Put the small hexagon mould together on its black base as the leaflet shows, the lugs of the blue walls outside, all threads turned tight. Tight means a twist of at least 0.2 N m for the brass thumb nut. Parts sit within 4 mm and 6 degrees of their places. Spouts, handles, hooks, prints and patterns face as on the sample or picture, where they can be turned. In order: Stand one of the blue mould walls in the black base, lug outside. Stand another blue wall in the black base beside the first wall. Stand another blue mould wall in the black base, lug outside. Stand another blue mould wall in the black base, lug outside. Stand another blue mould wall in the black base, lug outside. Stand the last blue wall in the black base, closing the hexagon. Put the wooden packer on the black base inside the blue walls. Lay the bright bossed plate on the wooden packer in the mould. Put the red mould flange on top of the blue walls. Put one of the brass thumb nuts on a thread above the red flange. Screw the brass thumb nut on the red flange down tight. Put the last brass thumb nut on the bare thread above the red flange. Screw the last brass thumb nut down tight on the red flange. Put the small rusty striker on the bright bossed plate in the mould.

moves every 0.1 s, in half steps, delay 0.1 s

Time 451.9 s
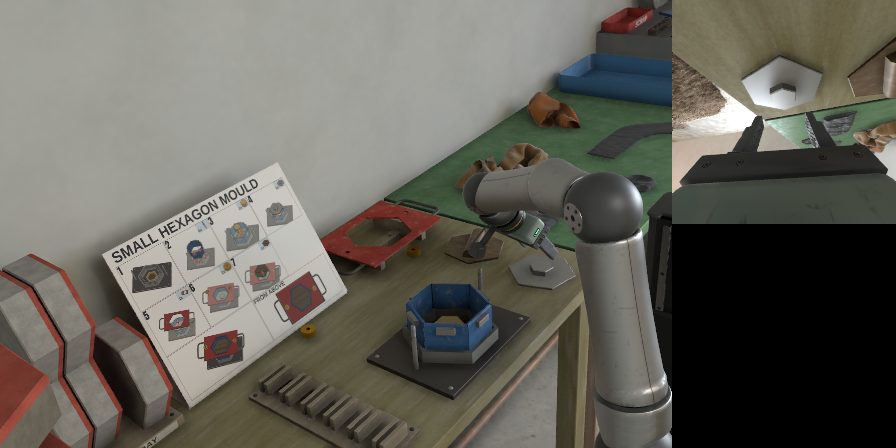C527 R581702583553577536443501582060e577625480

R503522503
R499508501
R499502499
hold
hold
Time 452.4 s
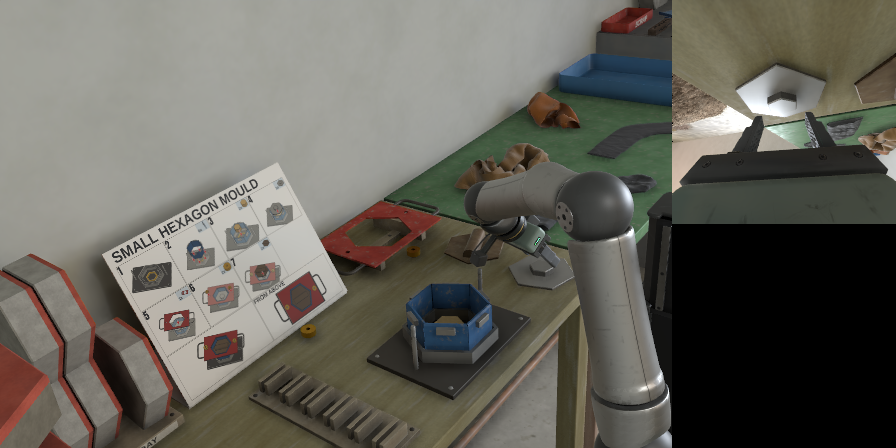C527 R582706584553576536443500582060e575626483

hold
R503512500
R503526500501498501500
R503528500
R501524499
R500516500
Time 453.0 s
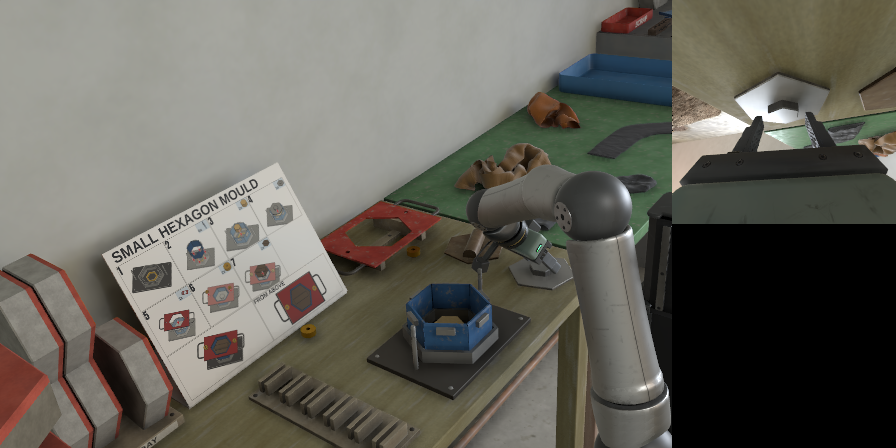C527 R583710584553576537443500582060e575626484

hold
hold
R500500500500500500460
R500500500500500500460
R500500500500500500460
